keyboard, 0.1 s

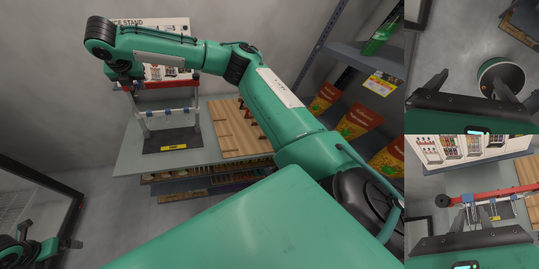R -257 279 497, -7 87 49, 99 0 15, 34. L -518 665 -7, 0 100 0, 90 0 43, 110. Base. Head -26 49. Camera 1488, 0 75 66, 100 0 0

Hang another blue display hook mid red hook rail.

R> d19 s2
